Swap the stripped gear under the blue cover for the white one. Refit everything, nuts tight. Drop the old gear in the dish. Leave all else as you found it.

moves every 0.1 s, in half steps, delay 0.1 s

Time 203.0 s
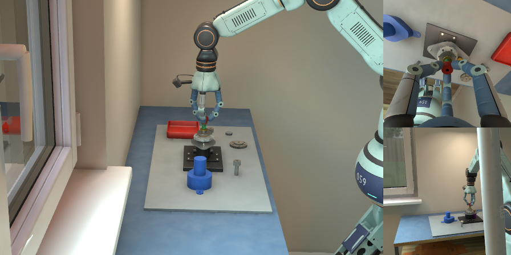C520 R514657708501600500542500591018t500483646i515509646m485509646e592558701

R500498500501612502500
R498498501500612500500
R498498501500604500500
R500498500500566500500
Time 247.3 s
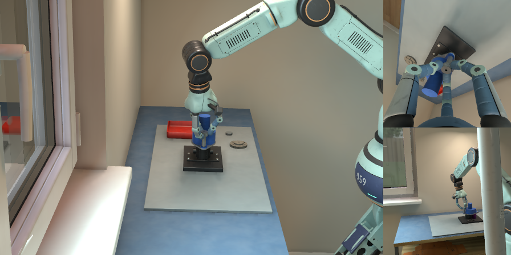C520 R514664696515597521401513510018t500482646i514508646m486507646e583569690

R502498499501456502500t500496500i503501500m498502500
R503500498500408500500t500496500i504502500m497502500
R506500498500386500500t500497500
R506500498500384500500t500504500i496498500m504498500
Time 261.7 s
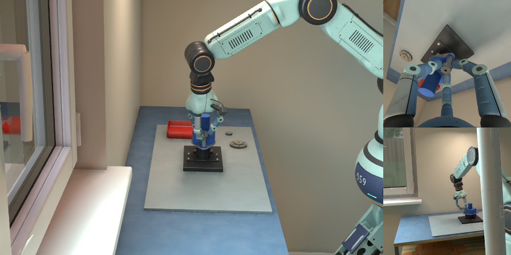C520 R514665695505597525405513471025t500478647i518510646m483509646e586566689

R506498501500382500500t500505500i496498500m504499500
R504498502500392500500t500505500
R503500501500434500500t500501500i498499500m501500500
R500500500500484500500t500504498i496497498m504498498
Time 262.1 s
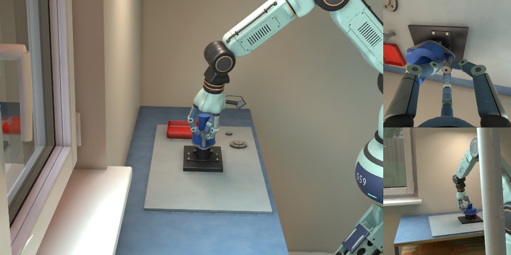C520 R514664695485597521458513410020t500482647i515510647m485508647e595556690

R497500499500544500500t500507497i492494496m509495496
R496500498500592500500t500509496i490492494m511494494
R494500499500612500500
R496500501500616500500i490495495m509493495
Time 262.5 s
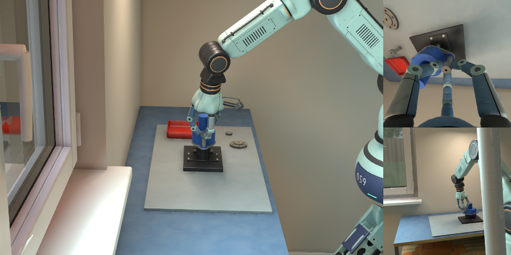C520 R514664695495597525424513436017t500483647i515508646m487508646e592559689

R497500502500616500500m508493495
R497500502500606500500t500507497i493497497m506495497
R498500501500568500500t500502499i498498499m502498499
R500500500500520500500t500499500i501500500m499501500
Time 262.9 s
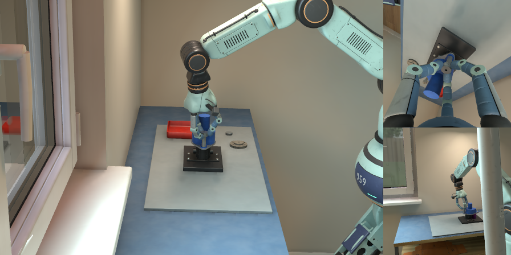C520 R513664696515597521401513510017t500483647i514508646m487508646e584568690

R502500496501456502500t500497500i503501500m498502500
R505500497500408500500t500495500i504502500m496502500
R506500498500386500500
R504500499500382500500t500505500i496499501m503497501
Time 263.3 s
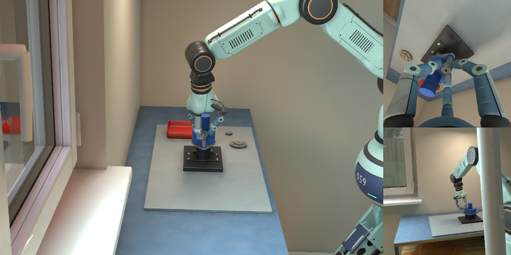C520 R514665695502597525409513460026t500478647i518510646m484510646e588563689

R504498499500384500500t500505500i496499501m503497501
R504498502500392500500t500506500i496498500m504497500
R501500502500432500500t500502499i498499499m502499499
R500500500500480500500t500505497i494496496m507497496
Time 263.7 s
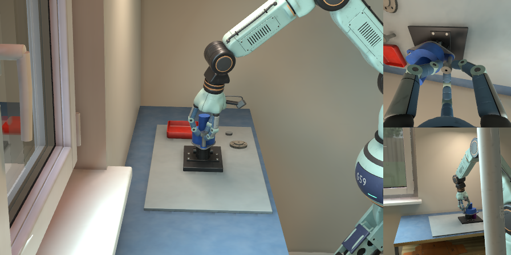C520 R514664695485597521455512412019t500482647i516510647m485508648e595556690

R496500498500544500500t500507496i490493494m511494493
R494500499500592500500t500509496i489493494m512494493
R494500499500614500500
R496498501500618500500i488496495m509493495
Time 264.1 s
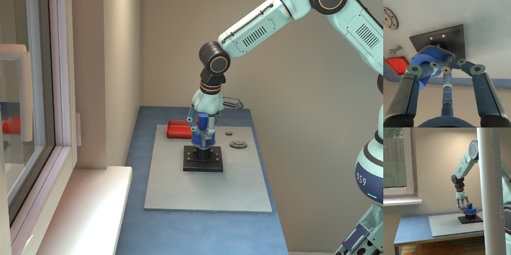C520 R514665695498597525417512445017t500483646i515507646m488508646e590561689

R496498501500614500500
R496500501501606502500t500506497i491497496m507495496
R498498501503568501500t500502499i497499499m503498499
R500498500500518500500t500499500i501500500m500501500
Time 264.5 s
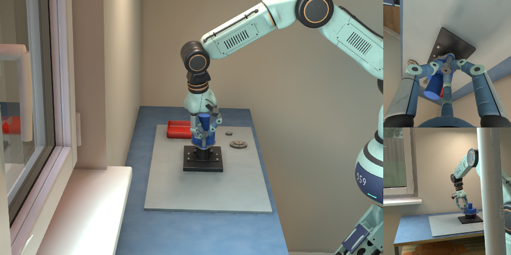C520 R514665695514597521401512510017t500482646i515507646m487508646e584568690

R502500499500456500500t500497500i503501500m498502500
R503500498500408500500t500496500i504502500m497502499
R506500498500386500500t500497500
R504500499500384500500t500505500i495499500m503497500
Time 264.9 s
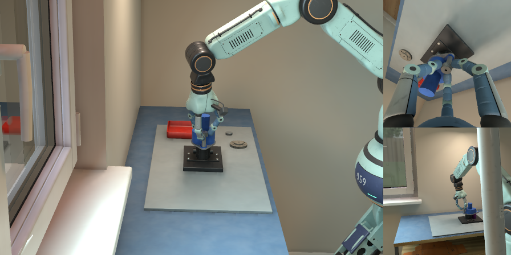C520 R514665695502597526409512461025t500478647i519509646m484510646e588563689

R504498499500384500500t500505500i495499500m503498501
R506498501500392500500t500505500i495499500m503498501
R503498501500432500500t500502499i498499499m501499499
R500500500502482499500t500505498i495496497m507497496
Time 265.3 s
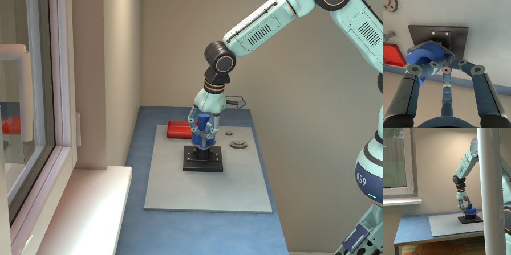C520 R514664695484597521458512410019t500482647i515510647m485508648e596555690

R497502499502544499500t500507497i492493495m511495494
R496500498500592500500t500505497i494494496m509496495
R494500499500614500500i494496497
R496500501500618500500t500506497i492496496
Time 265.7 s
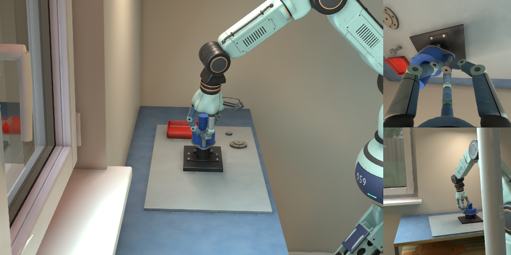C520 R514665695498597526418513445018t500482646i515507646m487508646e590561689

R497500499500616500500t500507497i491496496m508495496
R497500499501608502500t500508496i490495495m509495495
R497500499501568502500m510495495
Rt500508497
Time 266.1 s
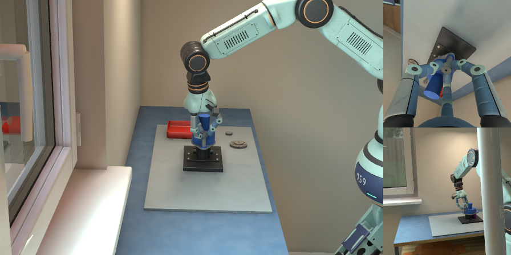C520 R514665696515597521402513514017t500483646i514507646m486508646e583569690

R499498498500504500500
hold
hold
Rt500506497i493496497m508496496
R501500497498490501500t500502499i498499499m503499499
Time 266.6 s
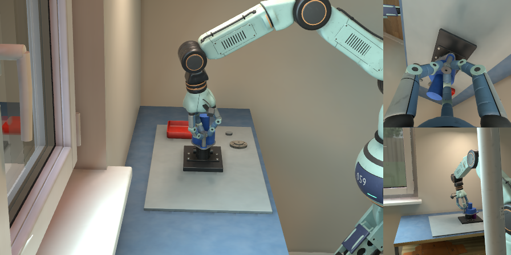C520 R514665696516596521402513516017t500483646i514507646m486508646e583570690

R501500497498450501500t500499500i501501500m499501500
R503498498500408500500t500497500i503501500m497502500
R505498497500384500500t500496500i504502500m497502500
R506500498500380500500t500501500i501500500m503498500
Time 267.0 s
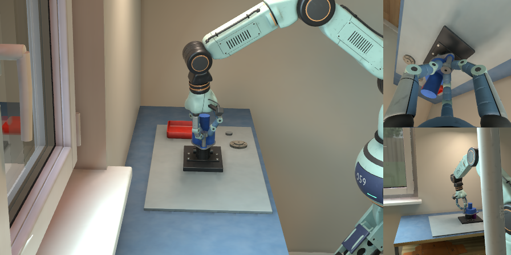C520 R514664695508597524402513482021t500481647i515509646m485509646e586566689

R506500501500382500500t500505498i494497498m506496498
R504500502500392500500t500510496i488494495m512493494
R503500501500432500500t500512495i485492493m514492492
R500498500500482500500i488492493
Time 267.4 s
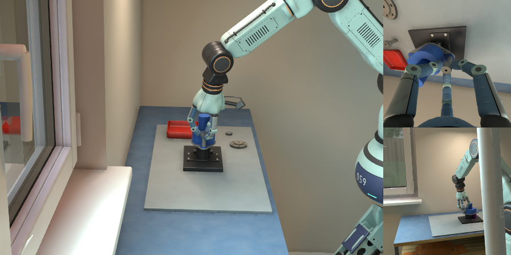C520 R514665695485597521456512411017t500483645i514509645m486507646e595556690

R497498499500544500500t500508497i491493495m511494494
R494498499500592500500t500506497i493494496m509495495
R494500499500614500500
R496500501501618502500t500508497i490495496m509494495
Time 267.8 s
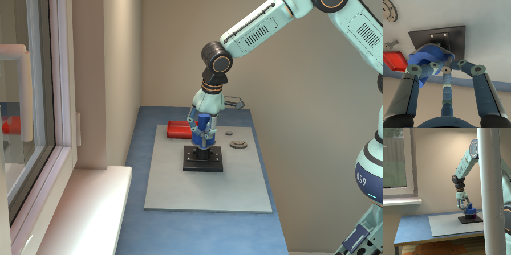C520 R514665695492597524431512428017t500483646i514508645m487508646e592559689

R497500502503618501500t500509496i489495495m510493494
R497498502500608500500t500507497i491495496m508494496
R498500501500568500500t500502499i497498499m503498499
R500500500500518500500t500499500i501500500m499501500
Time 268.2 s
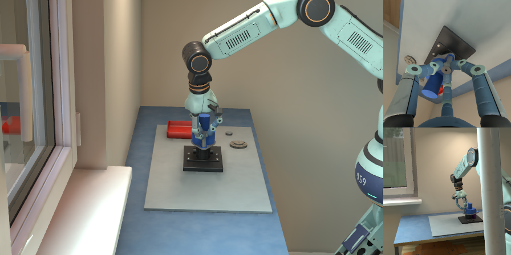C520 R513665696515597521401513511017t500482646i514507646m487508646e583569690

R503500498500456500500t500497500i503502500m497502500
R503500498500408500500t500497500
R505500497500388500500
R506498498500382500500t500504501i497499501m503498501
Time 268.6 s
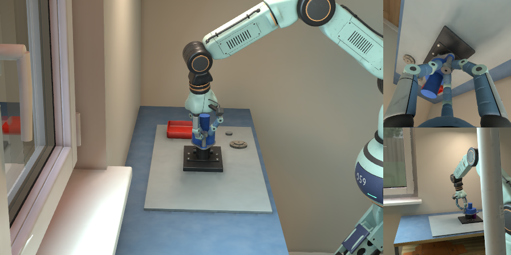C520 R514665695505597525405513470023t500479646i517509646m484510646e588563689

R506498501500384500500t500504501i497499501m503498501
R504500502500390500500t500504500m503498500
R501500502500432500500t500502499i498498499m502498499
R500500500500484500500t500506497i493494496m508495496
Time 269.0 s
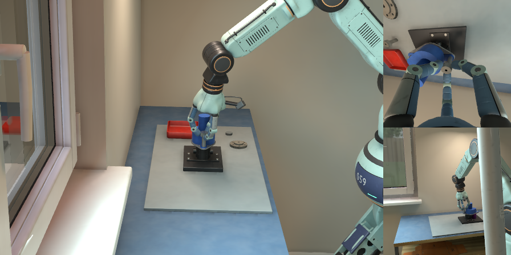C520 R514664695485597521456512411019t500482647i515510647m485509647e595556690

R497500499500544500500t500510495i487491492m514492492
R494500499500592500500t500511495i487491492
R494500499500612500500
R496500501500616500500t500511494i485493492m513491492
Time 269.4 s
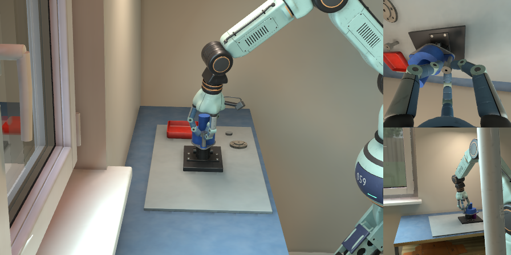C520 R514665695492597524431512429016t500483646i515508646m488508646e592559689

R496500501500618500500m512491492
R496500501500606500500t500509496i489495495m509493495
R498498501500566500500t500503499i496498498m503498498
R500498500500518500500t500499500i501500500m499501500
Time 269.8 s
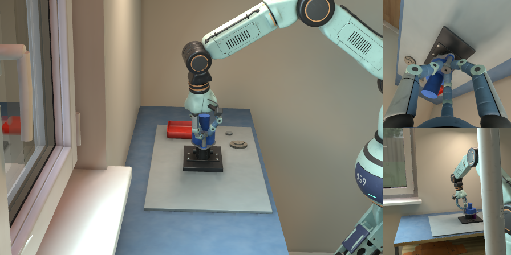C520 R513665696515597521401513510016t500483646i515507646m488508646e583569690

R503500498501458502500t500497500i503502500m497502500
R503500498501408502500t500495500i504502500m496502500
R506498498500386500500
R504498499500384500500t500505500i497499500m503497500
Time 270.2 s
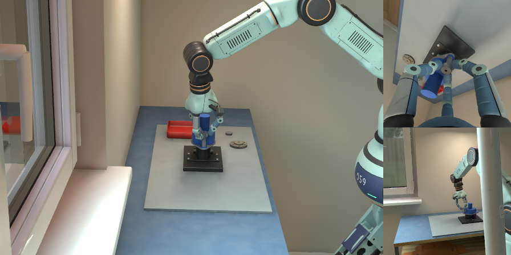C520 R514665695505597525405512470024t500478646i518509646m485510646e588563689

R504500499500384500500t500505500m503497500
R504500499502392499500t500505500i496499500
R503500501502432499500t500500499i496499500m499500500
R498500501500484500500t500503499i498499500m504499499
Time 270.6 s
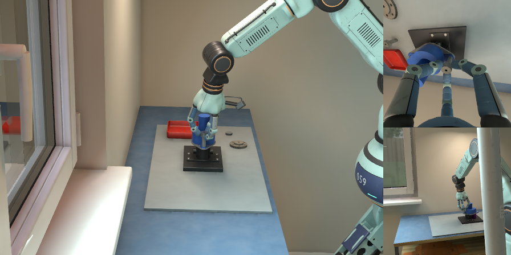C520 R514664695486597522450513414020t500482647i516509646m485508647e595556690

R497500499500544500500t500507497i494496496m510496495
R496500498500592500500i493495496m511495495
R494502499500614500500t500508497i491495495m510494495
R494500499500618500500t500509496i489496495m510493494
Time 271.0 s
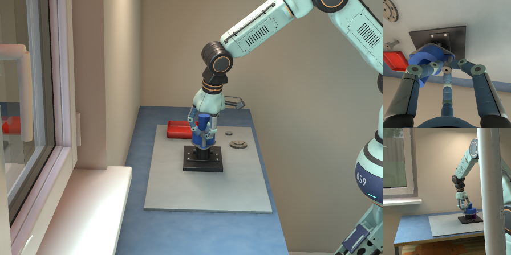C520 R514664695492597525431513428017t500483646i516507646m487509646e592559689

R496500501500616500500t500510496i486497494m510491494
R496500501501606502500t500508496i489498495m508493495
R497500499501568502500t500502499i496500499m503497499
R500500500500518500500t500498500i501501500m499500500
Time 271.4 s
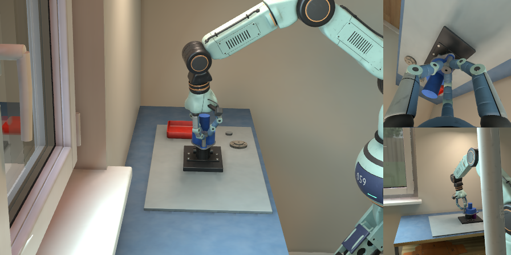C520 R514665695515597522401513510017t500483646i516505645m488509646e583569690

R502500499500458500500t500497500i503503500m497501500
R503500498500408500500t500495500i504504500m496501500
R504500499500386500500
R504498499500382500500t500505500i496501501m503496500
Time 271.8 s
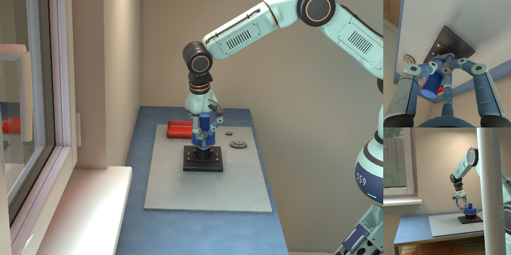C520 R514665695508597525403513481023t500479647i518507645m485511646e586566689

R506498501500384500500t500505500i496501501m503496500
R506500501500392500500t500505500i496500501
R503500501500430500500t500499500m500499500
R500500500500482500500t500504498i495497497m507497497
